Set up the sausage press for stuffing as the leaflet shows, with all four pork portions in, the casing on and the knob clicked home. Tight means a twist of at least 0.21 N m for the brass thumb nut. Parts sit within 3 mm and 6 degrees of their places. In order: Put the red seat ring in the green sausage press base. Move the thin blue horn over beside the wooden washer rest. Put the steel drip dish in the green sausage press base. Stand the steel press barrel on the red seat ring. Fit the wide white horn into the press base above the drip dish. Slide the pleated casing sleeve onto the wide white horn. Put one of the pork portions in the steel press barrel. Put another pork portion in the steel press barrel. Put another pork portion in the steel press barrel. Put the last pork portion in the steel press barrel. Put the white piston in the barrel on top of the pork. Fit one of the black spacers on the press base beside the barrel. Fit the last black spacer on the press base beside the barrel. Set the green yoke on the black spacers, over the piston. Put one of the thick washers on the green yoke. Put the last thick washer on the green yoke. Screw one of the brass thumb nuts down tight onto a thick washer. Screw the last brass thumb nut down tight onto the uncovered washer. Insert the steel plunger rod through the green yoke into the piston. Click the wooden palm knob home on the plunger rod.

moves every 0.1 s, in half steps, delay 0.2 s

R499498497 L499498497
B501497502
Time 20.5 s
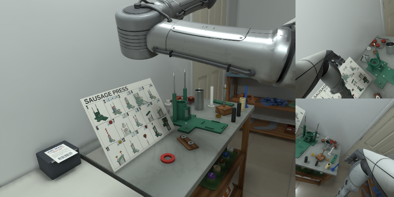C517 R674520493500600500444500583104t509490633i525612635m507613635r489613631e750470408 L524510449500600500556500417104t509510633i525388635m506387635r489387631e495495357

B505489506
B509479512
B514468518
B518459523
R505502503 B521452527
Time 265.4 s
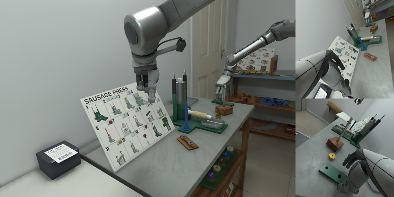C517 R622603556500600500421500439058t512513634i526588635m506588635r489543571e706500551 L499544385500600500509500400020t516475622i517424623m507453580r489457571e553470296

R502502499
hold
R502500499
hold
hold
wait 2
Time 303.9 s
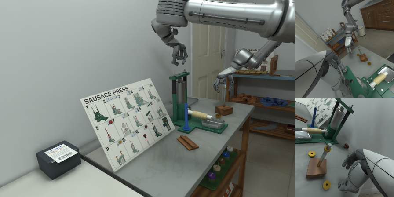C517 R616587536501600500402501520050t513518634i526584635m507584635r489543571e718496548 L540535500504600495428500431019t516474622i517425624m507453580r489456571e520478399

R511548491500504500500 L451512411501466502500e491484398
R503536495500502500500 L448512411501466502500e496488401
R502522496 L448512411501466502500e503488404
R502514496 L450514410500466503500e509490407
R500506497 L450512410500466503500e512492412
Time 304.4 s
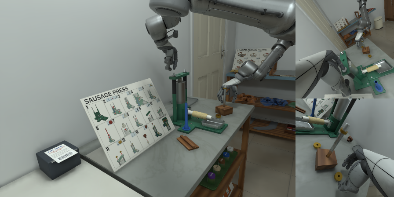C517 R621602533500600500404500527050t513518634i526584635m507584635r489543571e719509547 L526538476503600498454500411019t516474622i517425624m507453580r489456571e517472370

L449512413501466502500e516494414
R502500499 L451512414501466502500
L454512419500468503500
L461512427500472503500
L468510439500476503500
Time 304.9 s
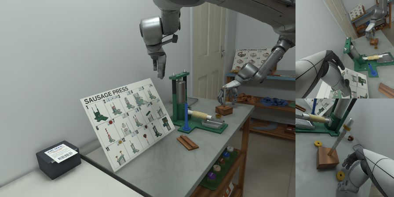C517 R621605532500600500404500527050t513518634i526584635m507584635r489543571e719511547 L511541453502600500485500401019t516474622i517425624m507453580r489456571e521470344

L474506454500482503500
L483504468500486500500
L488502479500492500500
L493500485498496501500
L498500491
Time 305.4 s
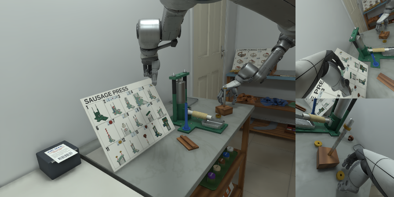C517 R621605532500600500404500527050t513518634i526584635m507584635r489543571e719511547 L503544438501600501506501400019t516474622i517425624m507453580r489456571e525471330

L501500494500498500500
hold
L502498499
hold
hold
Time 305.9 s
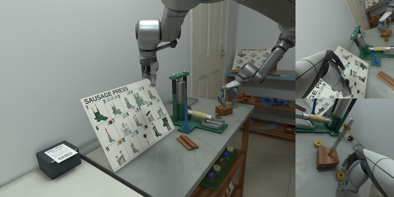C517 R621605532500600500404500527050t513518634i526584635m507584635r489543571e719511547 L502545436501600500508500400019t516474622i517425624m507453580r489456571e526471328

hold
hold
L503498500
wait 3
R501508502500502500500
R501518502
R501524502
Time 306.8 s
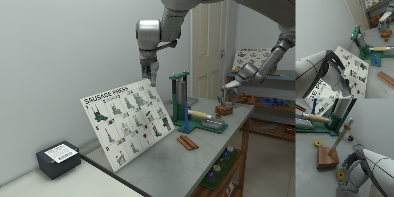C517 R621605533500600500404500527050t513518634i526584635m507584635r489543571e719511547 L502544436501600500508500400019t516474622i517425624m507453580r489456571e526471329

R500522500
R500516500
R502510499
hold
hold
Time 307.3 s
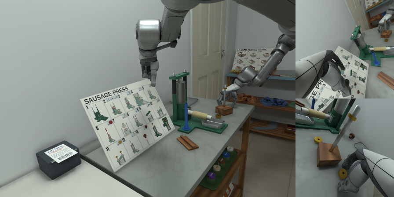C517 R621611533500600500404500528050t513518634i526584635m507584635r489543571e718515547 L502544436501600500508500400019t516474622i517425624m507453580r489456571e526471329

hold
Rt501504500i500496500m500497500
Rt501505500i500495500m500495500
Rt501505500i500495500
Rt501504500i500495500m500495500
Rt501504500i500495500m500495500
Ri500495500
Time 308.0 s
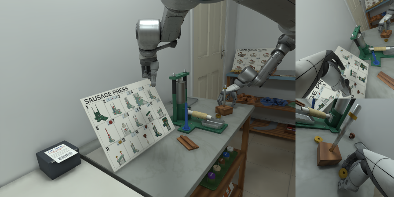C517 R621611533500600500404500528040t514523634i526579635m507579635r489543571e718516547 L502544436501600500508500400019t516474622i517425624m507453580r489456571e526471329

Rt501503500i500495500m500495500
Rt501503500i500495500m500495500
Rt501503500i500495500
Rt501503500i500494500m500495500
Rt501504500i500501500m500495500
